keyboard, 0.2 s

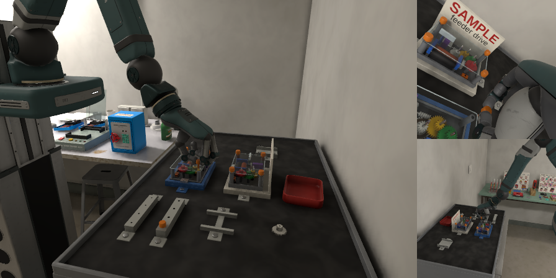R -20 259 545, 5 100 -3, 87 -6 -48, 0, tips 17 36 105, 19 56 108, 7 44 64. Base. Camera 315, 0 33 94, 100 -1 0

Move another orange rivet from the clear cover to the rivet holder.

> a8 r3 s20 e2 thumb 0 -4 2 index -1 4 3 middle 0 1 -1
